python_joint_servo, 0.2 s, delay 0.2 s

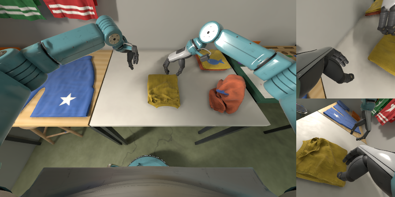R joints 89 35 -74 79 97 -67 -32, 591 -133 867, -7 -2 -100, 33 94 -4, 38, tips 15 20 124, 21 73 126, 4 73 126. L joints 94 26 -80 83 62 -67 44, 640 79 881, -8 -5 -100, -96 28 6, 38, tips 15 -20 124, 21 -73 125, 4 -73 126. Torso joints 203. Base. Head 0 57. Camera 184 0 1242, 54 0 -84, 0 -100 0
right.servo_j([1.550, 0.619, -1.283, 1.375, 1.701, -1.174, -0.553])
right.gripper.move(0.038)
right.move_thumb(0.015, 0.020, 0.124)
right.move_index(0.021, 0.073, 0.126)
right.move_middle(0.004, 0.073, 0.126)
left.servo_j([1.641, 0.453, -1.398, 1.453, 1.074, -1.176, 0.774])
left.gripper.move(0.038)
left.move_thumb(0.015, -0.020, 0.124)
left.move_index(0.021, -0.073, 0.125)
left.move_middle(0.004, -0.073, 0.126)
torso.move(0.203)
base.move(0.000, 0.000, 0.000)
head.move(0.000, 1.000)

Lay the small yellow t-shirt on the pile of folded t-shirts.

right.servo_j([1.549, 0.666, -1.311, 1.453, 1.557, -1.078, -0.196])
right.move_thumb(0.016, 0.020, 0.125)
left.servo_j([1.640, 0.383, -1.428, 1.419, 1.058, -1.167, 0.840])
left.move_thumb(0.016, -0.020, 0.124)
head.move(-0.003, 1.000)
